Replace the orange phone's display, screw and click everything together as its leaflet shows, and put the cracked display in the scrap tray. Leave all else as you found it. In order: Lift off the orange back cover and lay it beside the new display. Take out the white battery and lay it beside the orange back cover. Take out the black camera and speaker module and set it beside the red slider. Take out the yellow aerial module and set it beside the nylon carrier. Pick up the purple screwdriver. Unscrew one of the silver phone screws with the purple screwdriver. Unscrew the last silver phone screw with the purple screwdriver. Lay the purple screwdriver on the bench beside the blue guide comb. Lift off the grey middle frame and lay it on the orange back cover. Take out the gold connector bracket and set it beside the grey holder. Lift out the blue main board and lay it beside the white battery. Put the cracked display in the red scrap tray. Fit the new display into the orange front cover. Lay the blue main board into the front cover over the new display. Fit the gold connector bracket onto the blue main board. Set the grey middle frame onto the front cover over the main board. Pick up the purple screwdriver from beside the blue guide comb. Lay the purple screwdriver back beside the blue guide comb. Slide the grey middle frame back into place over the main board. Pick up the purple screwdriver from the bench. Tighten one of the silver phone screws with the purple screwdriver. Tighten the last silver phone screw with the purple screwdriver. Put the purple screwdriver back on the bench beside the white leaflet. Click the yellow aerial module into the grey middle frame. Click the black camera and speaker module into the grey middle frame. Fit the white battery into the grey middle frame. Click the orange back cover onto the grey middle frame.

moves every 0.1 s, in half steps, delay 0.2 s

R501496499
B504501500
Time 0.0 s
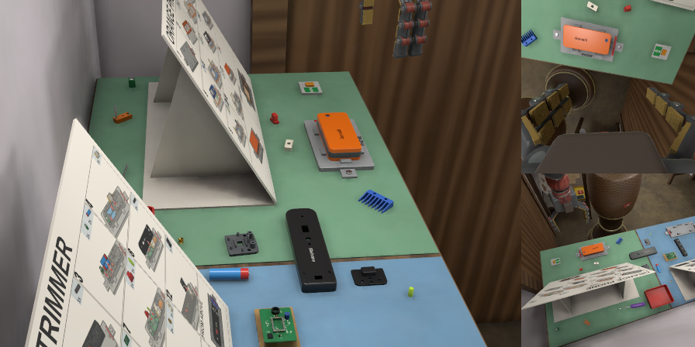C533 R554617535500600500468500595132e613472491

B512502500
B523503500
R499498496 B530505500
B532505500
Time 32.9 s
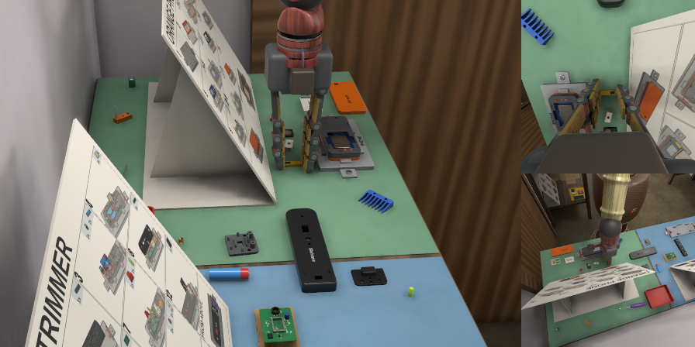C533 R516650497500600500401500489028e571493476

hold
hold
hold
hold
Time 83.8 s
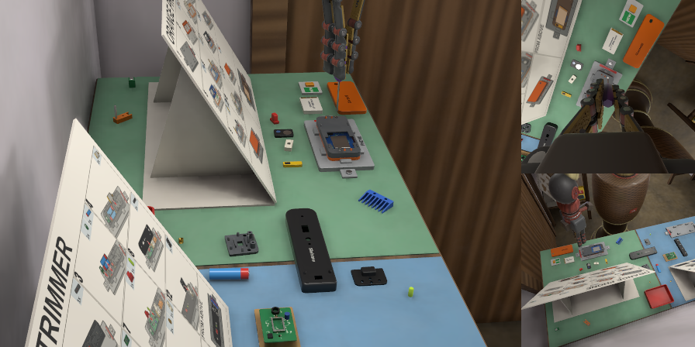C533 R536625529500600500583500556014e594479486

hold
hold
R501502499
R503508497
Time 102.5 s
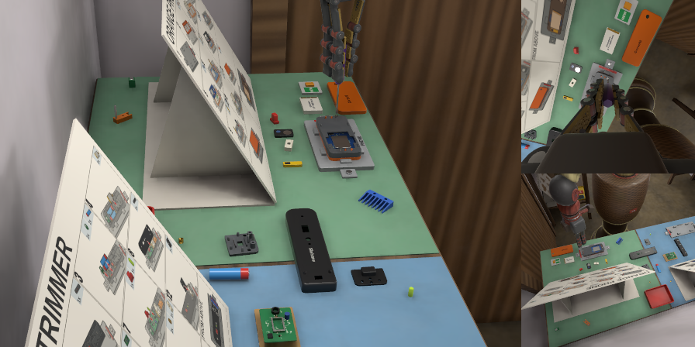C533 R536626529500600500596500529014e593480486

R503498497503626500500
R503498497501628499500
R503498497500620500500
R503500500500578500500
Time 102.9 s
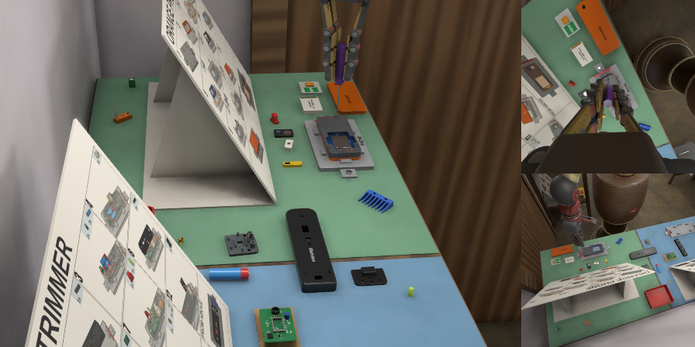C533 R536626529500600500588500453014e593480486

R503500500500532500500
R501500499
R499500499
Re486494505
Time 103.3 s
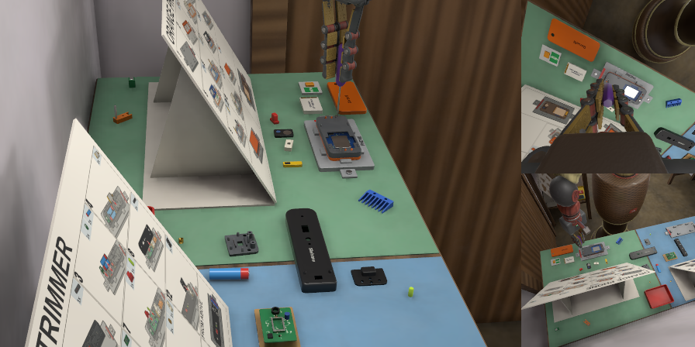C533 R536627529500600500558499418014e593481487

R497500497
hold
R500500497
hold
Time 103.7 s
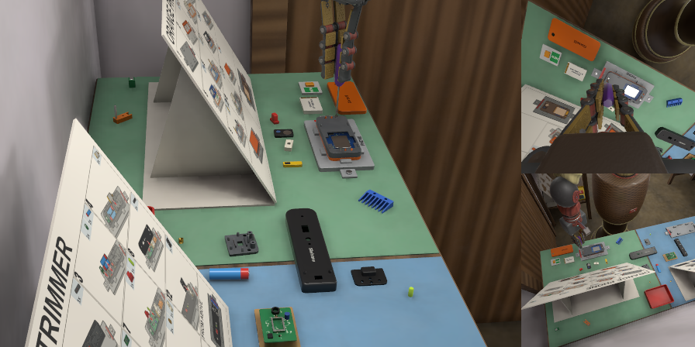C533 R535627529501600500558499418014e592480487

R500500500
hold
hold
R504500499500454503500
R507498499500408503500
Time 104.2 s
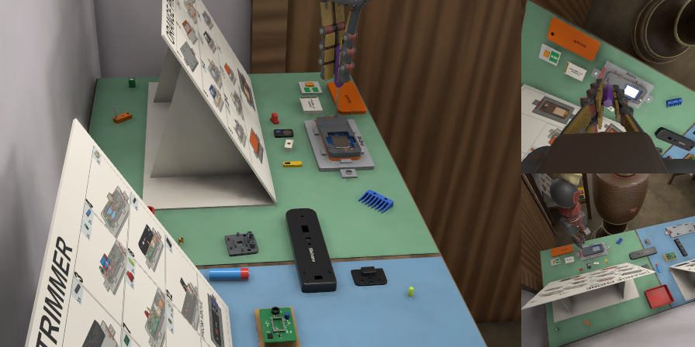C533 R535627529501600500558499419014e591481487

R507498499500384503500
R504498499499382501500
R504498499500382500500
R504498499500382500500
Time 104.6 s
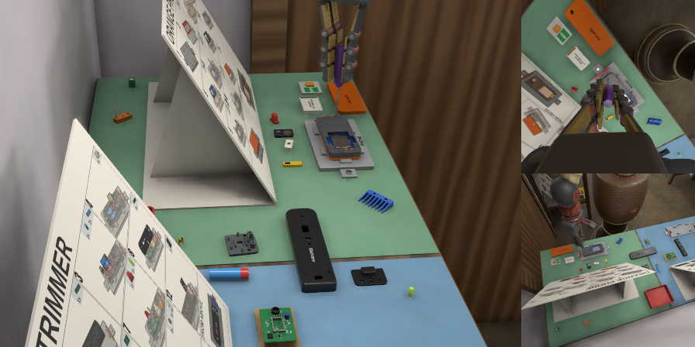C533 R536627529500600500594500466014e592480487

R504498499500382500500
R503498500500382500500
R503498500500382500500
R503498500500382500500
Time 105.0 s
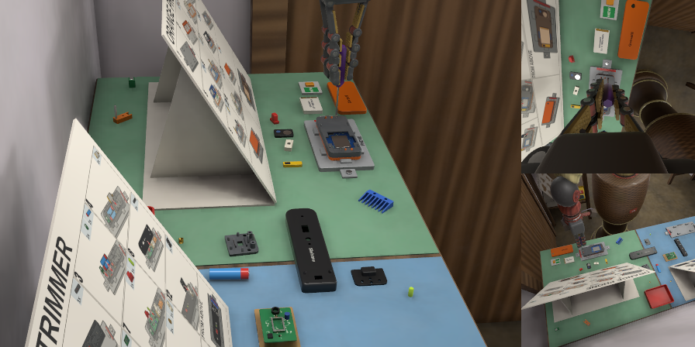C533 R536627529500600500593500537014e592480487

R503498500500382500500
R503498500500382500500
R503498500500382500500
R503498500500382500500
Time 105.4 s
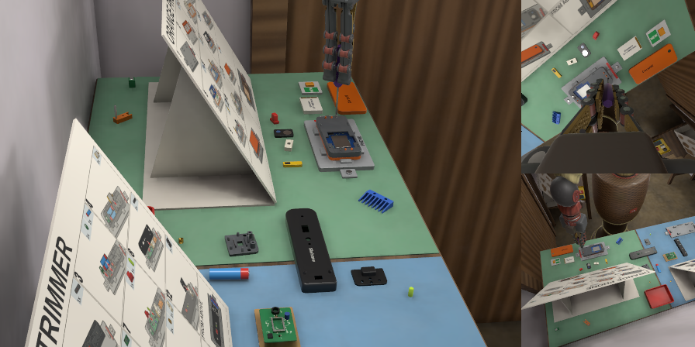C533 R536627529500600500535500594014e592480487

R501498499500382500500
R501498499500394500500
R501490499500448500500
R504484499499510501500
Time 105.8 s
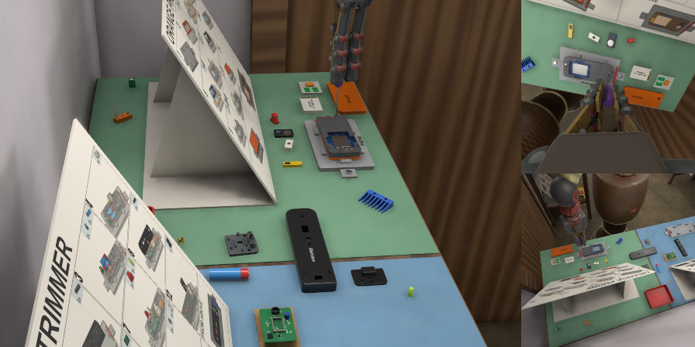C533 R536627529500600500455500589014e592480487

R504484499501570501500
R504490499501608501500
R503496497500624500500
R501498499500626500500
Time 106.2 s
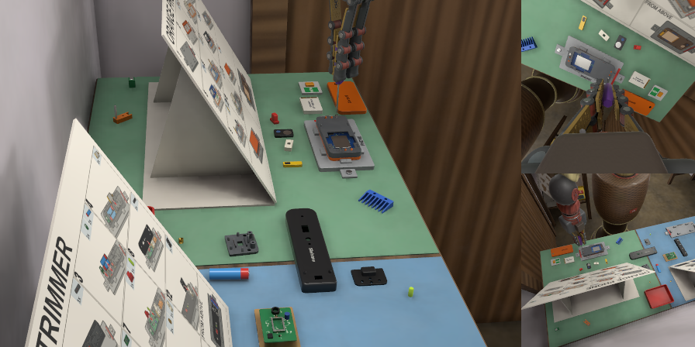C533 R536625529500600500461500592014e594479486

R501500499500628500500
R500498497500628500500
R501498496500628500500
R501498499500628500500
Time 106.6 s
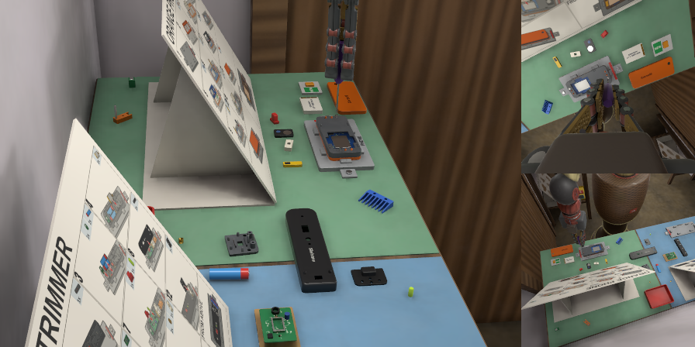C533 R536626529500600500547500588014e593479486

R501498499500628500500
R501498499500628500500
R501498499500626500500
R500498500501626499500
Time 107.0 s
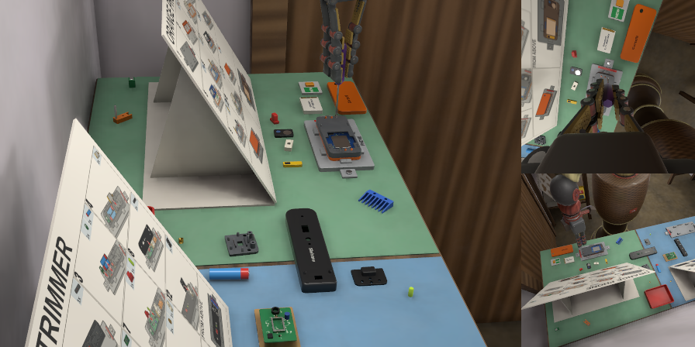C533 R536626529500600500598500518014e593480486

R501498501501628499500
R501498501501620501500
R503500500501578501500
R504500499500532500500
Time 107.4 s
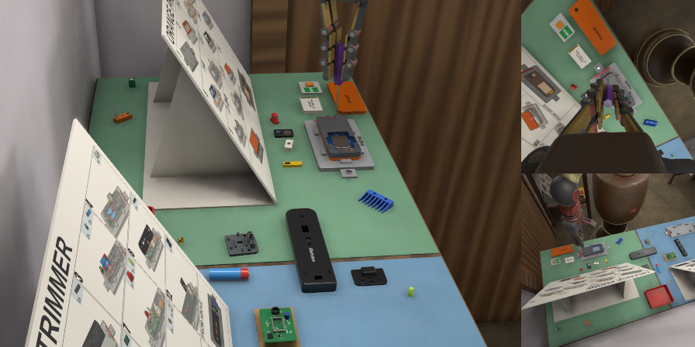C533 R535626529501600500576500435014e593480487

R504500499500506500500
hold
R507500499
hold
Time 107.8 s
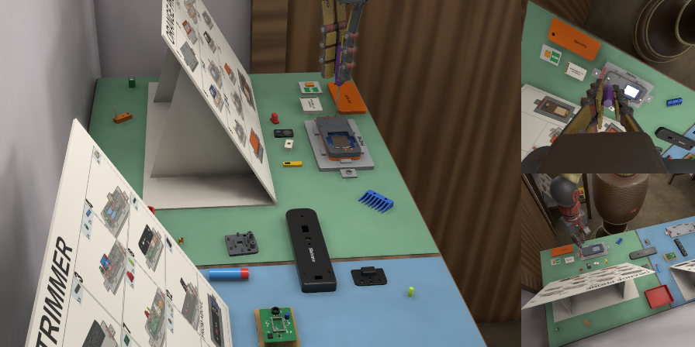C533 R536626529500600500558500418014e593480487

R507500499
hold
R506498497
R506500497
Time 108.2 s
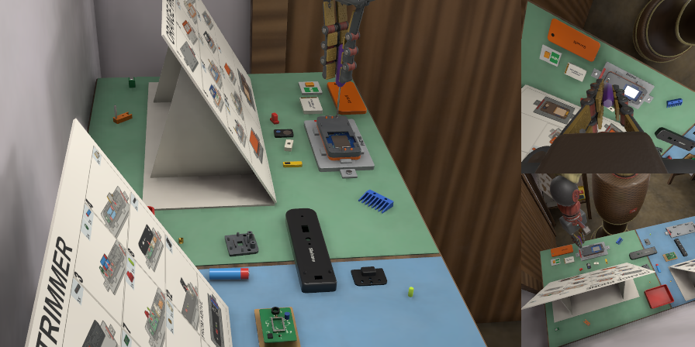C533 R536627529500600500558500418014e593480487

hold
hold
R501500499500454497500
R501498499500408497500
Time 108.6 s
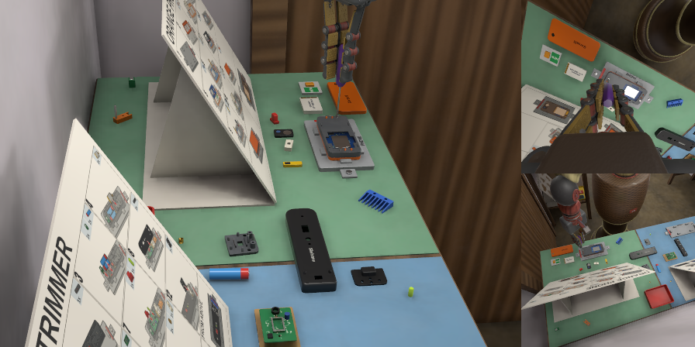C533 R536627529499600500558501418014e593480487

R501498499500384500500
R501498499500382500500
R501498499500380500500
R501498499500380500500
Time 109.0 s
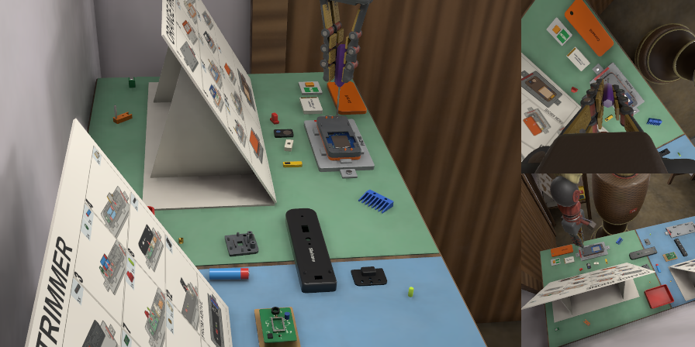C533 R536627529500600500594500466014e593480487

R503498500500382500500
R503498500499382501500
R503498500500382500500
R501498499500382500500
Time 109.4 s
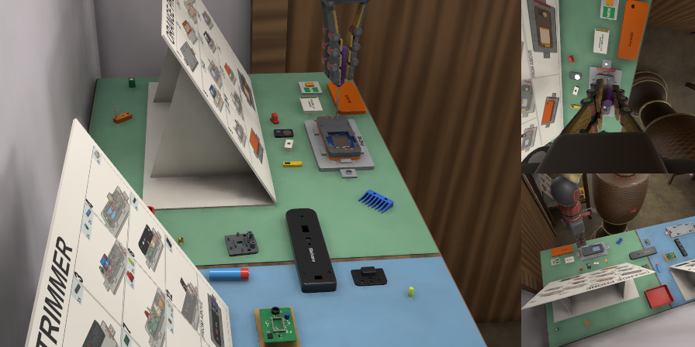C533 R536627529500600500589500547014e593480487

R501498499500382500500
R501498499500382500500
R501498499500382500500
R501498499500382500500
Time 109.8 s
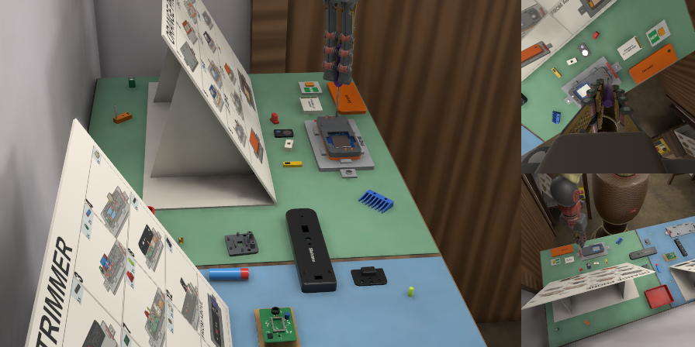C533 R536627529500600500525500597014e593480487

R503498500499384501500
R503498500499394501500
R503490500499446501500
R501484499500510500500
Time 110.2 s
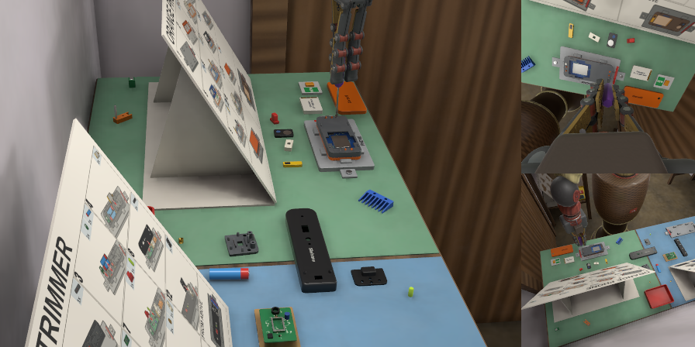C533 R536627529500600500447500585014e593480487

R501484499503572500500
R501492499501608499500
R501498499500624500500
R500498500500626500500
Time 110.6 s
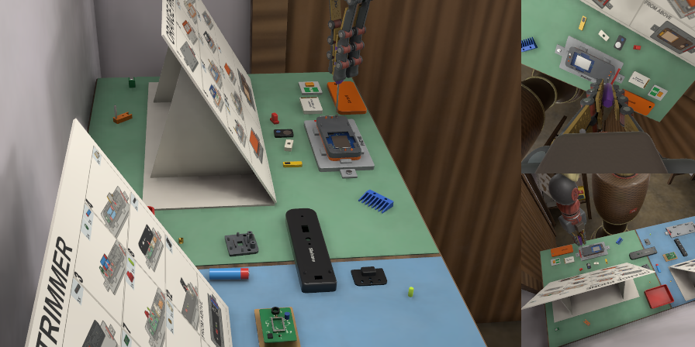C533 R536625529500600500461500592014e594479486

R503498500500628500500
R503498500500628500500
R504498499500628500500
R503498500501628499500
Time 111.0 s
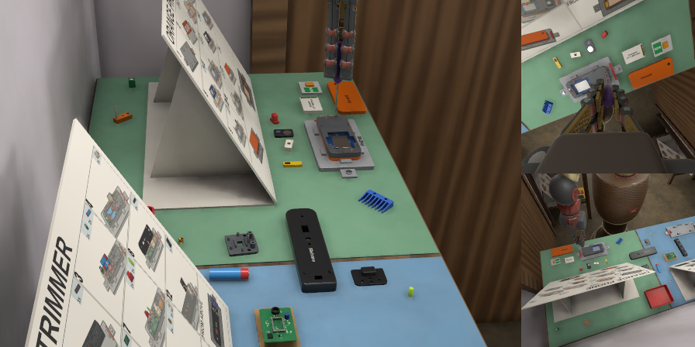C533 R536625529500600500547500588014e593480486

R504498499501628499500
R504498499500626500500
R503498497501626501500
R503498497501628501500
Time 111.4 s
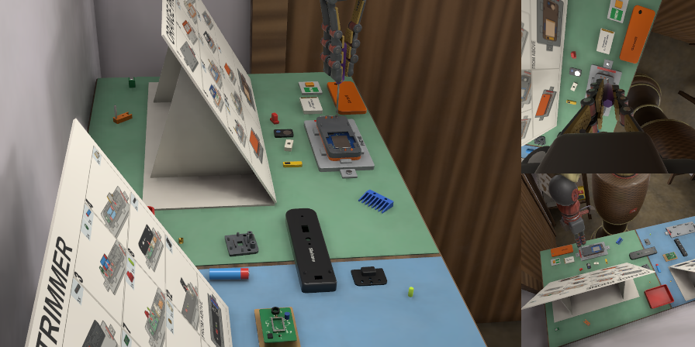C533 R536626529501600500598499518014e593480487

R503498497501628499500
R503498497500620500500
R501500499500578500500
R503502500
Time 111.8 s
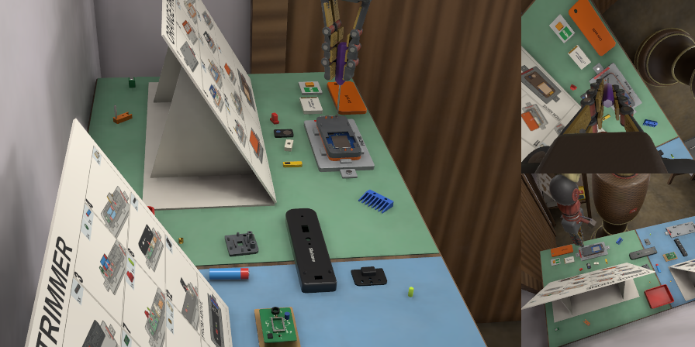C533 R536626529500600500576500435014e593480487

R501500499500506500500
R499500499
hold
R499500499501498501500
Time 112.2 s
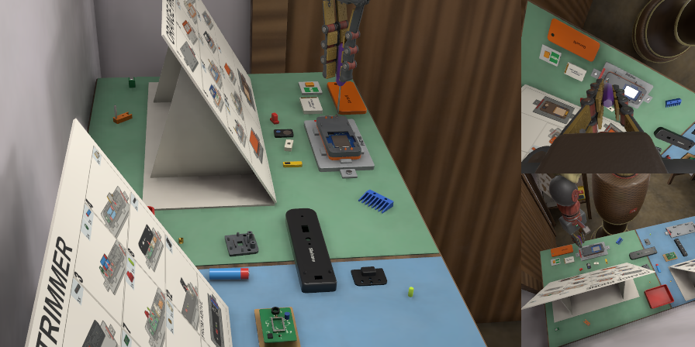C533 R536626529500600500557499418014e593480487

hold
R500500497
Re486498508
R501500499
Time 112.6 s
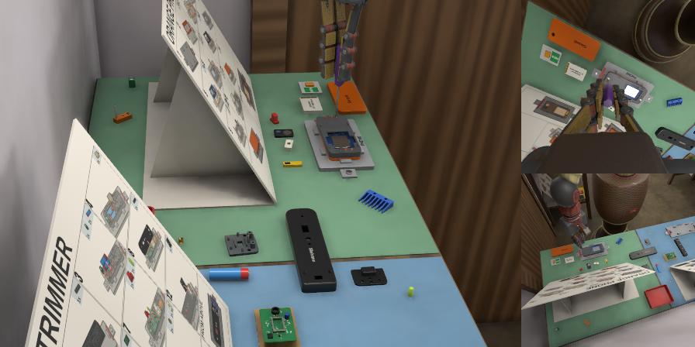C533 R535627529500600500558500418014e593480487

hold
R501500499
hold
hold
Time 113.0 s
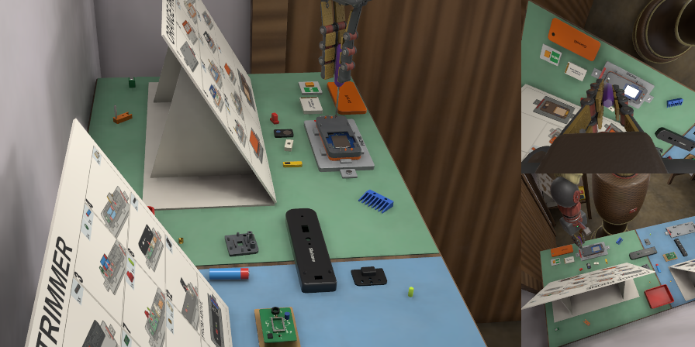C533 R535627529501600500558500418014e592480487

R504500499499454501500
R506498500499408501500
R506498500499382501500
R504498499499380501500
R504498499500382500500
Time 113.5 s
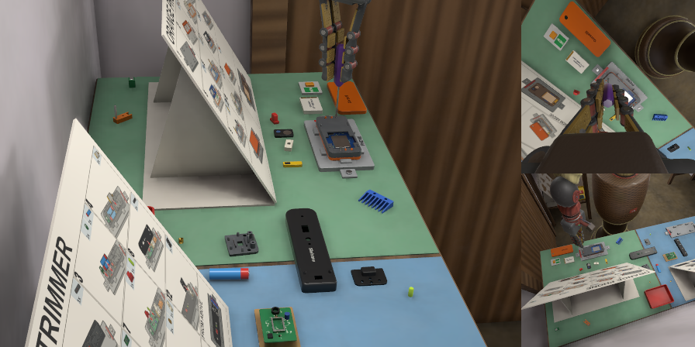C533 R536627529500600500585500447014e592480487

R504498499500382500500
R504498499500382500500
R504498499500382500500
R503498500500382500500
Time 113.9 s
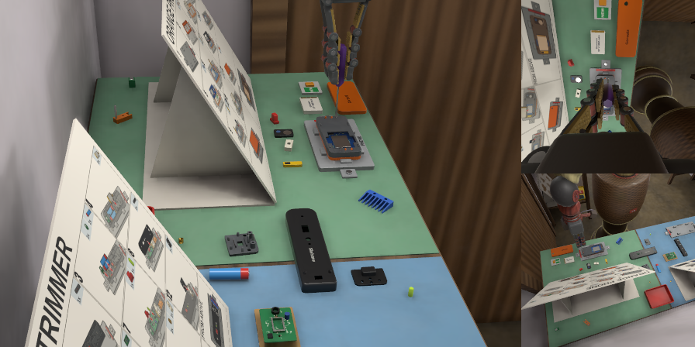C533 R536627529500600500596500528014e592480487

R503498500500382500500
R503498500500382500500
R501498499500382500500
R501498499500382500500
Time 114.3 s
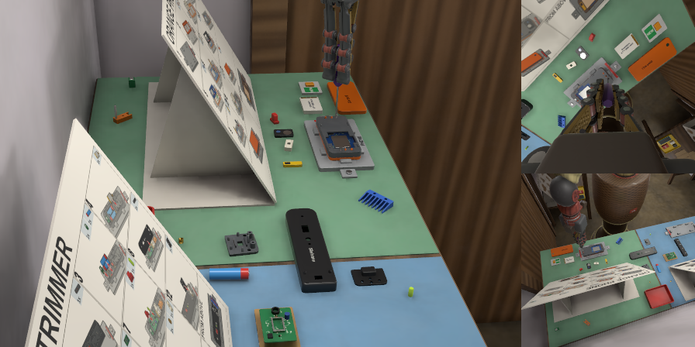C533 R536627529500600500535500594014e593480487

R501498499500386500500
R504498499500410500500
R504498499501438501500
R503498497500464500500
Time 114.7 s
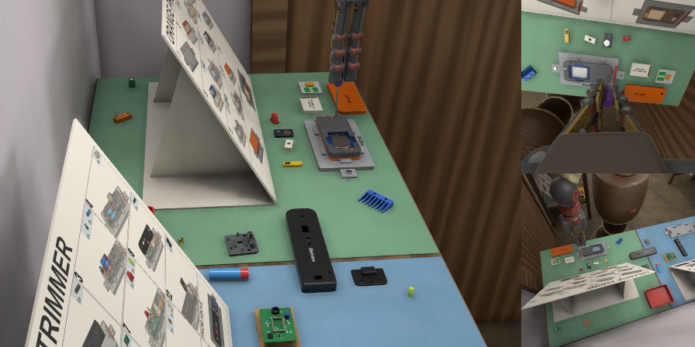C533 R536627529500600500466500594014e592480487

R501498499500480500500
R501498499500490500500
hold
hold
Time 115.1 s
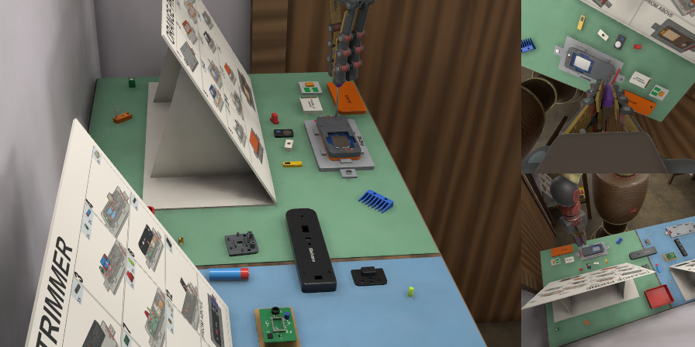C533 R536627529501600500444500583014e592480487

R503490500
R503480497500504500508
R502464484500520500500
R501456466500540500500
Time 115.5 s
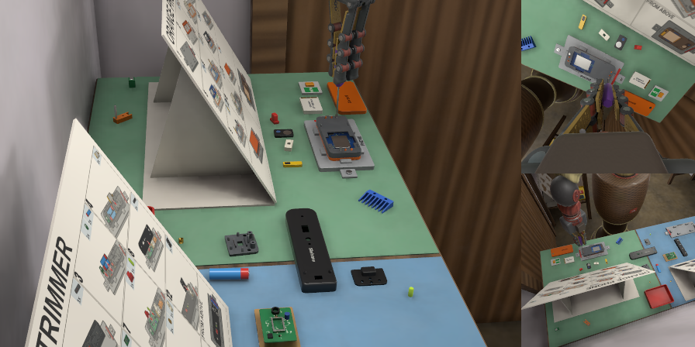C533 R536625529500600500444500583014e593479486

R500468448500560500500
R498486435500572500500
R500500431500580500500
R500498431500580500500
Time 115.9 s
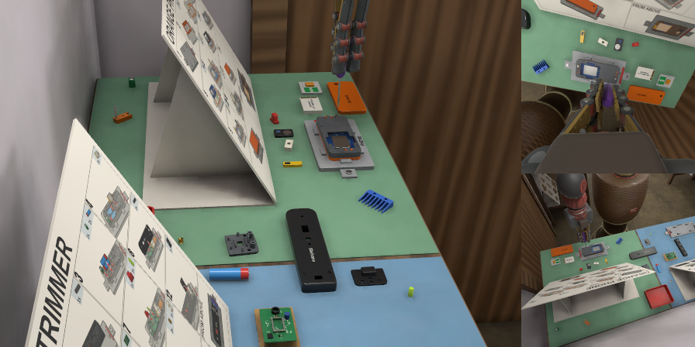C533 R536620520500600501479500598015e596475480

R503498431499580501500
R501496432499580501500
R501498432499582501500
R500500431500582500500
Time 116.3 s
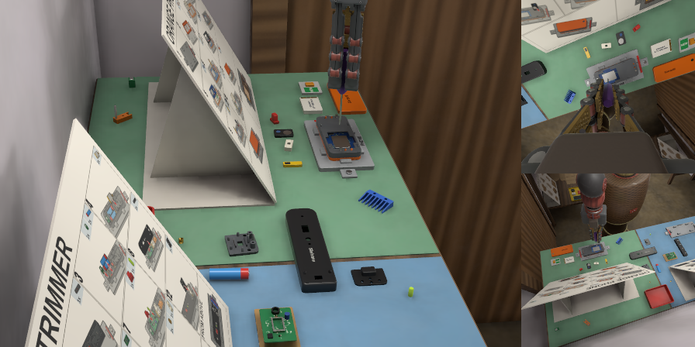C533 R535620506500600501535499594015e597473473

R498500429500580500500
R500498431497580500500
R501498432499582501500
R501500435499580501500
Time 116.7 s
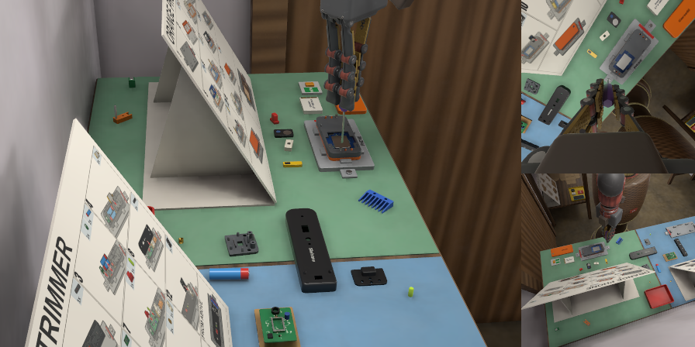C533 R534621492500600501580499560015e597472467

R501512441500570500500
R499528453500556500500
R501548472499532501500
R502558487
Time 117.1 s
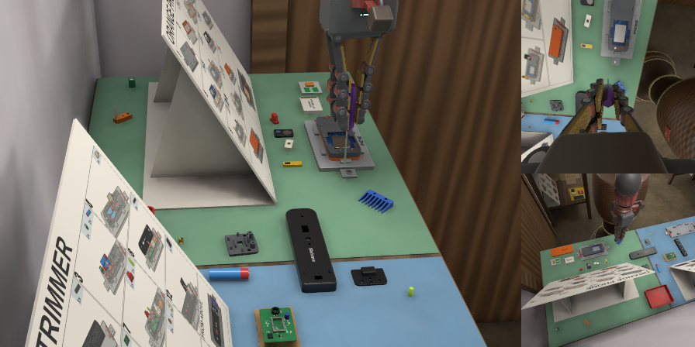C533 R534623481500600501598499519015e597471463

R504546496499502501500
R503526494500500500500
R502510479500500497500
R502506462502500493500
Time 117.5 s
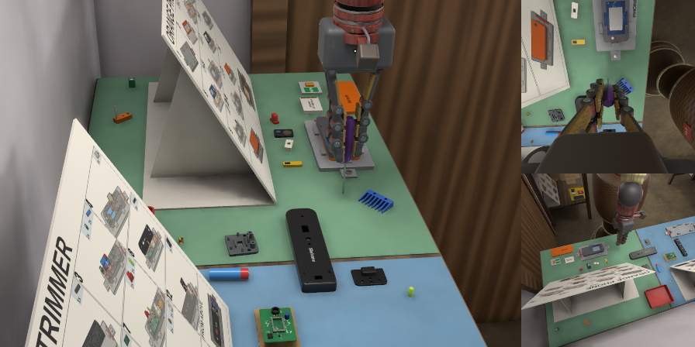C533 R534634478501600500599499510015e589477463

R502514451500500492500
R502522451499500490500
R504530455499498490500
R505536462500498492500
